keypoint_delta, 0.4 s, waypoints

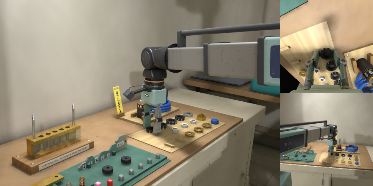R 55 392 1012, 0 100 0, -55 0 84, 45. Base. Camera 412, 1 27 96, 100 -4 0

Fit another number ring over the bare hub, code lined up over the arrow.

R500501500491499513509499486 B501500500
